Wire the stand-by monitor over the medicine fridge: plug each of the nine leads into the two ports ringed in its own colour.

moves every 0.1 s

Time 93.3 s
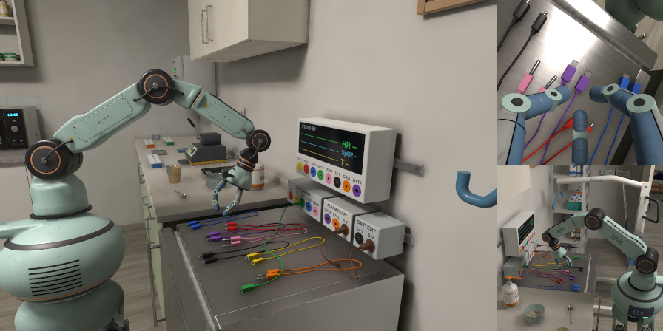C514 R479597492452586481455494589026t500479646i518510646m482511646e432500500

R485515493508476524500
R488520495508479522500
R492523497507484518500
R497526499506489514500
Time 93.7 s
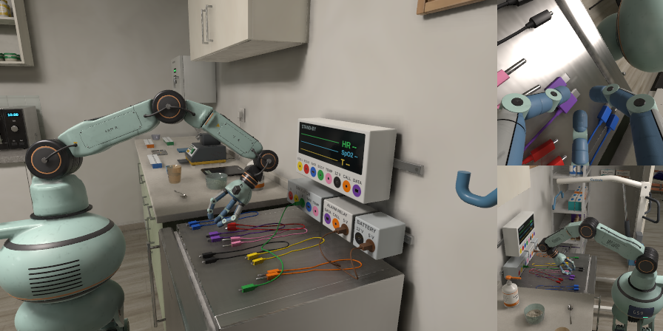C514 R474605490434571474437468571026t500479646i518510646m482511646e440514501

R499521499504493508500
R500511500
R500502500
hold
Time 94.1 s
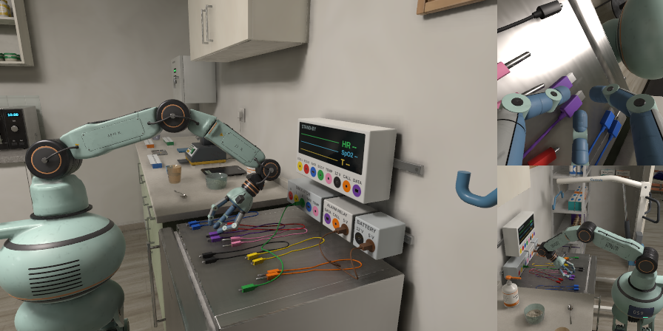C514 R474609490432568473436463567026t500479646i518510646m482511647e443521501

hold
hold
R497503507500501500500t500499500i501501500m499501500
R495506513500502501500
R495509512
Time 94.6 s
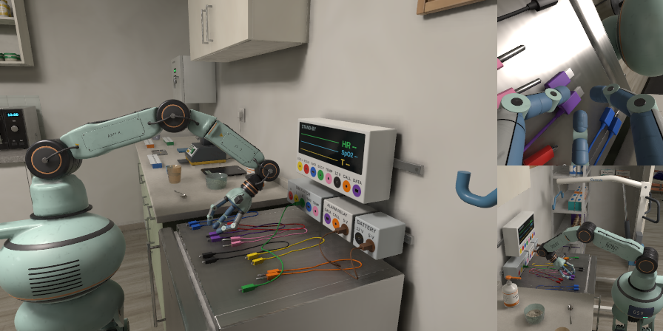C514 R473610493432568474437463568028t500478646i519511646m481511647e443522502

R497510507
R499506501
R501502498
R501505499
